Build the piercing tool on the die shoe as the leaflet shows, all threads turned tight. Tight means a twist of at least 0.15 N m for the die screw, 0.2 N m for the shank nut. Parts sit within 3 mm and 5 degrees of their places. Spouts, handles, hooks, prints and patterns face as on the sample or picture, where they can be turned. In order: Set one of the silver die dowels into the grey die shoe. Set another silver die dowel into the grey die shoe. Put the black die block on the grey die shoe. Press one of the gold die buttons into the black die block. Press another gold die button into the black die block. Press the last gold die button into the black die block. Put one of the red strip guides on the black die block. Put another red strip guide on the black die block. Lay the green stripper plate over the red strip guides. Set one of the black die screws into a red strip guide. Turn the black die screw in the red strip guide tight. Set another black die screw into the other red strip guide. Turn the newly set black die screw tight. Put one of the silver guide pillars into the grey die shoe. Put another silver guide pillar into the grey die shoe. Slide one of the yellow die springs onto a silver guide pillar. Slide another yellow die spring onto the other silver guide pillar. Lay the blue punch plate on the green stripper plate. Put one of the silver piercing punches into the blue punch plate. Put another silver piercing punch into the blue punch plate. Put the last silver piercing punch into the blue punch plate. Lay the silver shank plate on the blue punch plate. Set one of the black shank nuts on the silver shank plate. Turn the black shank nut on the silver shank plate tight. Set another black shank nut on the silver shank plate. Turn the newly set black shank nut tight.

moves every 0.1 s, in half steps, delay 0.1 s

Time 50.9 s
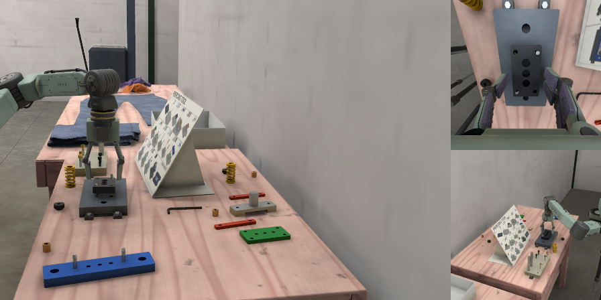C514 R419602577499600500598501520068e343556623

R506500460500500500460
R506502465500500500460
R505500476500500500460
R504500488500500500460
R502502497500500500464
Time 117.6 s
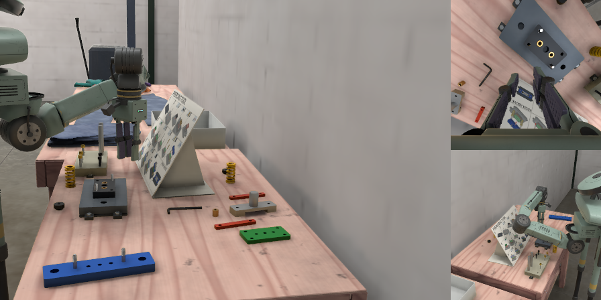C514 R437587576500600500422500562028e420552664

B482454501
B482454501
B482452500
B481452500
B481452500
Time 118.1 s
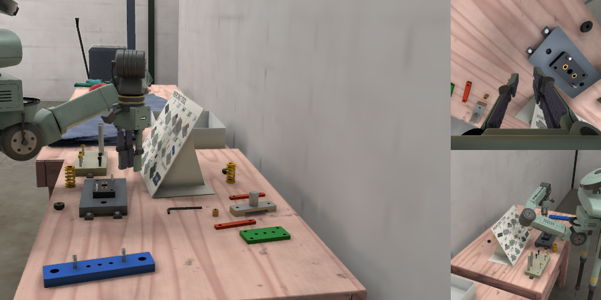C514 R443587551500600500422500562028e426552639

B481453500
B481451501
B481451501
B481451501
B481452500
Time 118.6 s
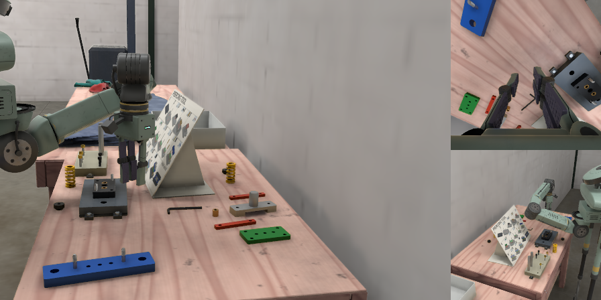C514 R449587525500600500422500562028e432552613

B482453500
B482453500
B482454500
B482455500
B483456501
